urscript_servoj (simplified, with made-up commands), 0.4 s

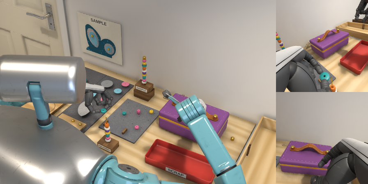R joints 65 58 -33 131 57 -87 86, 512 -216 221, 17 47 -87, 94 -34 0, 13, tips 15 27 124, 16 67 126, 6 44 74. L joints 55 40 -33 133 64 -82 59, 433 75 172, -18 -50 -85, -94 34 0, 7, tips 18 -31 107, 18 -62 108, 7 -44 68. Torso joints 227. Base. Camera -341 -551 1026, 68 41 -61, 52 -85 0
right: servoj([1.1352, 1.0099, -0.5831, 2.2835, 1.0012, -1.5209, 1.4924])
right: rq_move(220)
right: set_thumb([0.015, 0.027, 0.124])
right: set_index([0.016, 0.067, 0.126])
right: set_middle([0.006, 0.044, 0.074])
left: servoj([0.9523, 0.6966, -0.5820, 2.3240, 1.1209, -1.4270, 1.0278])
left: rq_move(236)
left: set_thumb([0.018, -0.031, 0.107])
left: set_index([0.018, -0.062, 0.108])
left: set_middle([0.007, -0.044, 0.068])
set_torso([0.227])
set_base([0.000, 0.000, 0.0000])

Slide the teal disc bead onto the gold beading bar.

right: set_index([0.015, 0.067, 0.126])
left: servoj([0.9631, 0.6552, -0.6214, 2.3280, 1.0803, -1.4469, 1.0652])
left: rq_move(245)
left: set_thumb([0.018, -0.033, 0.106])
left: set_index([0.018, -0.059, 0.107])
left: set_middle([0.007, -0.044, 0.067])
set_base([0.000, 0.000, -0.0001])
